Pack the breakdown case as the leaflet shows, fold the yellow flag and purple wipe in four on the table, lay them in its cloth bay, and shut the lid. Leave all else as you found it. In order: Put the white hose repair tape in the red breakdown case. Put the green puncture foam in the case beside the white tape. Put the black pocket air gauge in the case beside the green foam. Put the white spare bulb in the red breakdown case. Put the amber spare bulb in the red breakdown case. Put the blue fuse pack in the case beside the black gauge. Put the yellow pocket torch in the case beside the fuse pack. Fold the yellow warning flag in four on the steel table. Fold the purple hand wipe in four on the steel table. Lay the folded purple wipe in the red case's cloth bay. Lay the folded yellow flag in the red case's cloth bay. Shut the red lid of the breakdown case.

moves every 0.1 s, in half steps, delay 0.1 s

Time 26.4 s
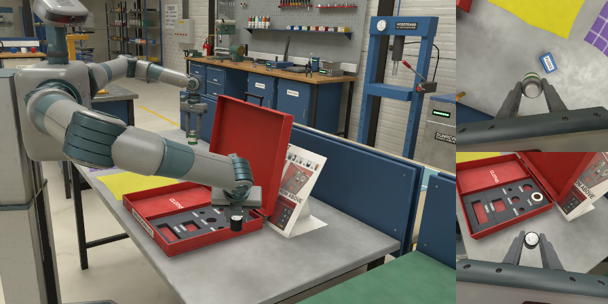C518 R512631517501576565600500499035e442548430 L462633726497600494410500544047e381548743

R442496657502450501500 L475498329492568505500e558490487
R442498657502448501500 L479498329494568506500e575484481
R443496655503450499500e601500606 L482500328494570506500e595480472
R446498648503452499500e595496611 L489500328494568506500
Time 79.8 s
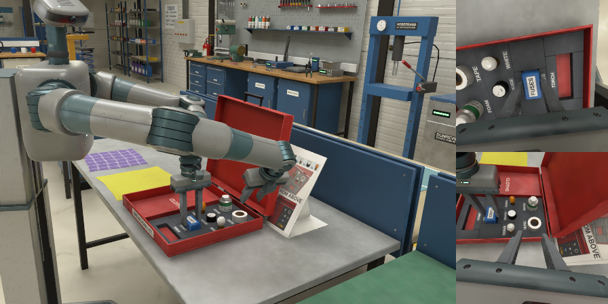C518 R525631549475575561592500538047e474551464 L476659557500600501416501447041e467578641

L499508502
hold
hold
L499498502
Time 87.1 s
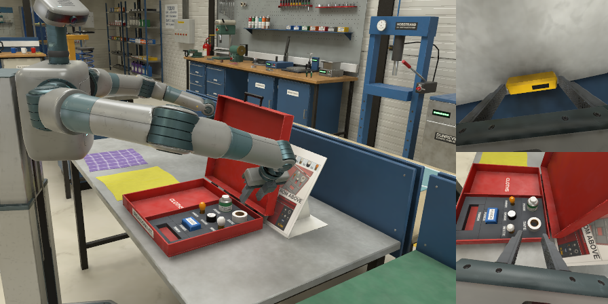C518 R524631549475575560592500538047e474551464 L502662766533593516456500590124e400571736

L498498499500500500493
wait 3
L498496499500500500493
L495492497500500500504
L486466492
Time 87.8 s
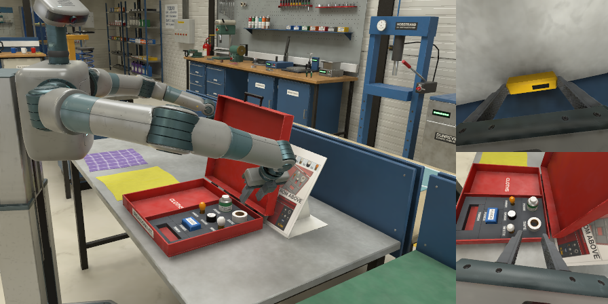C518 R524631549475575561592500538047e474552464 L502662766533593516456500590119e401571736

L477432483
L474398481
L475378480
L475372465498502503500
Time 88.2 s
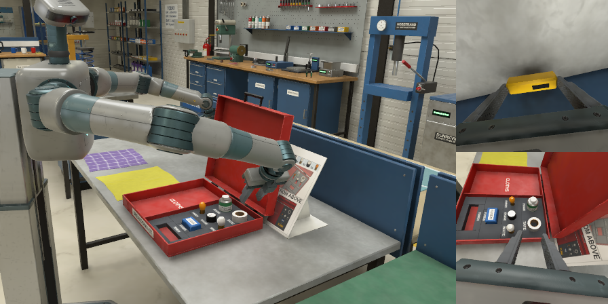C518 R524631549475575560592500538047e474551464 L499651764533593516456500590119e396567738

L468382442496504510500
L452416404494510517500
L438452369491512525500
L424480346489516529500
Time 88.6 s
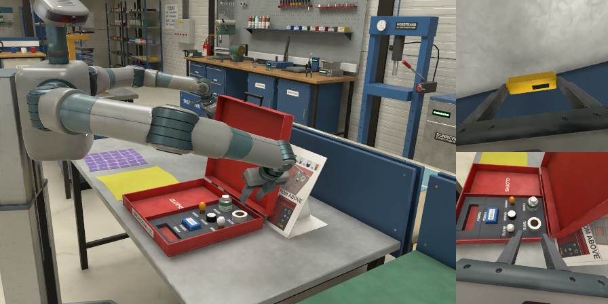C518 R524631549475575561592500538047e474552464 L493634754528595514458499591119e389560741

L420492337488516530500e507486500
L420496334485516531500
L422498331485516531500
L427498330489514529500
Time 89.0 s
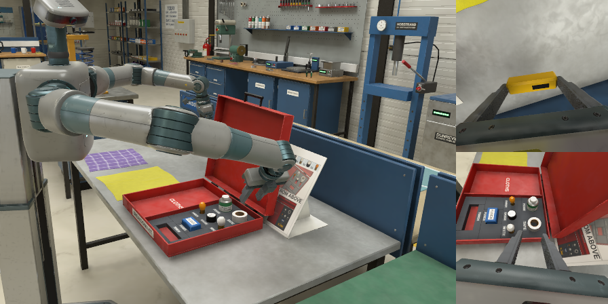C518 R524631549475575560592500538047e474552464 L481633727513599506466499594119e388557741

L432498330492514524500
L437498329494512520500
L440498328494510517500
L443498327494510517500e580506470
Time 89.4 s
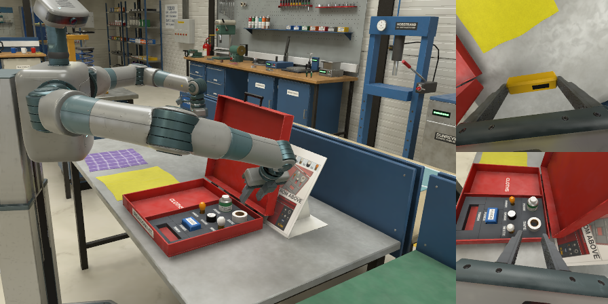C518 R524631549475575560592500538047e474552464 L470632700501600501473499596119e393557740

L448498326494510517500e591504465
L454498325494510517500e609506450
L462500323494508517500e621510439
L474500323494504517500e629514425
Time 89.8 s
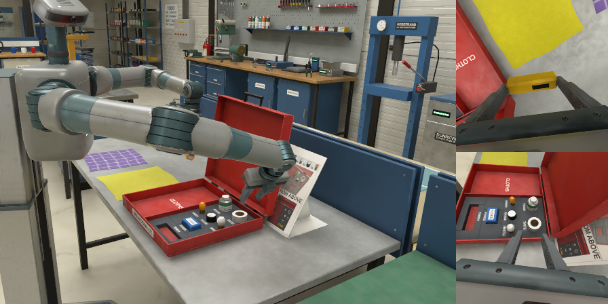C518 R524631549475575561592500538047e474552464 L462632672492600499479499598119e407558735

L486498322494502517500e636518410
L494498321494500517500e638518395
L498500322497498517500e636516384
L501498324497498517500
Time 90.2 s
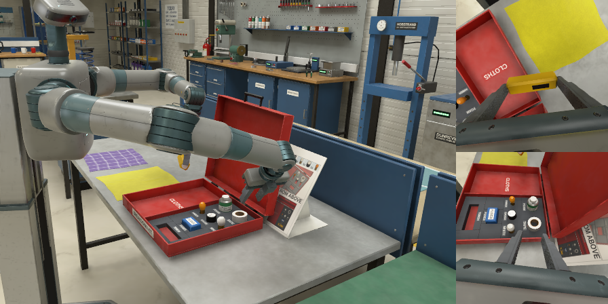C518 R524632549475575560592500538047e474551464 L460633643482598497480500598119e429560721

L501496324495498516500
L499498325495498511500
L495500327499496506500
L495502330506488487500e585500353
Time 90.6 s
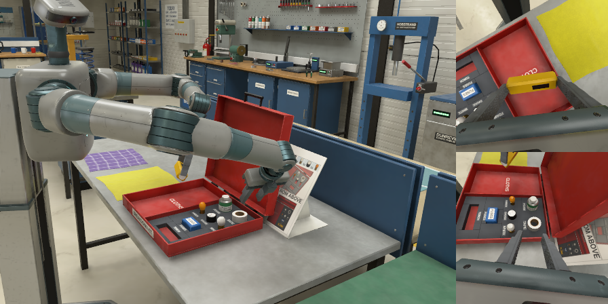C518 R525631549475575561592500538047e474552463 L461633613473596495479499598119e449563700

L494502331513480468500e580482338
L493502333517474454500e572470324
L489502333518474448500e563466297
L488500334518474445500
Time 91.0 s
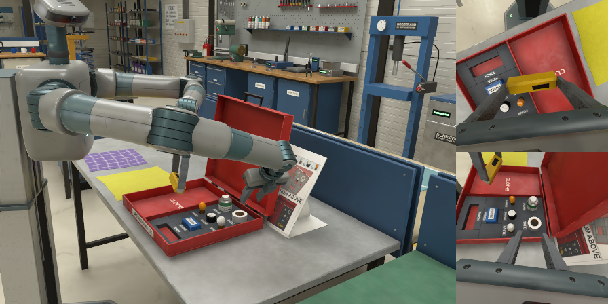C518 R525631549475575561592500538047e474551463 L461633585490599501467496594119e463562673

L487502339518472445500
L488518349521472444500
L489536363519472446500
L490558395513480461500
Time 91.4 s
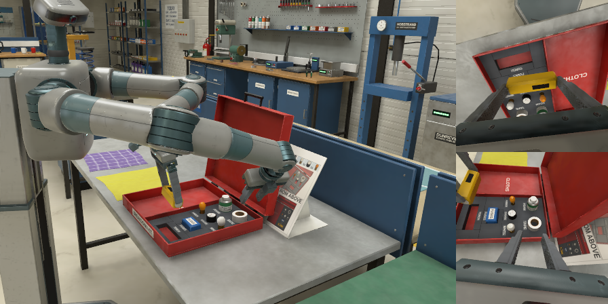C518 R525632549475575561592500538047e474551464 L459635558519597515452497588119e470556634

L491572431
L495584466
L497584486
L498562496
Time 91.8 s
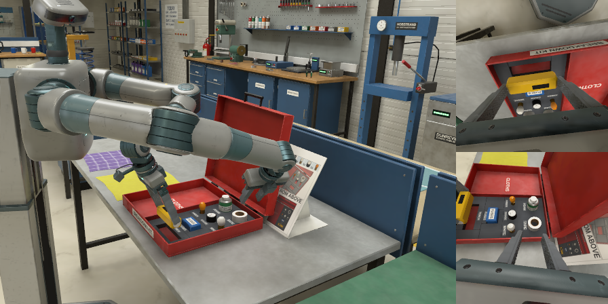C518 R524631549475575561592500538047e474551464 L458648546531593520446500584119e466562610

hold
hold
L496500502
hold
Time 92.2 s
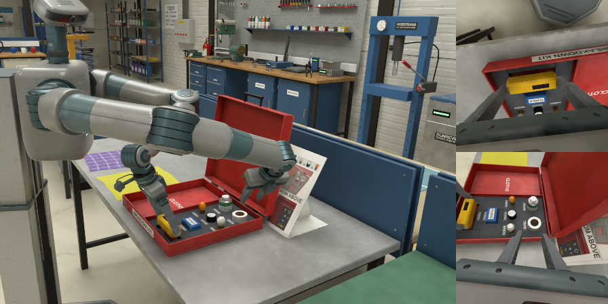C518 R525631549475575561592500538047e474551464 L458654546531593520446500584119e465567609

hold
hold
hold
L497498505
hold
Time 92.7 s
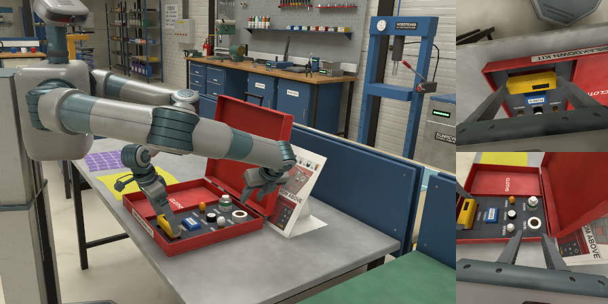C518 R525631549475575561592500538047e474551464 L458654546531593520446500584119e465567609

L497498505
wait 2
L496498502
L494502501
L494506501501502498500
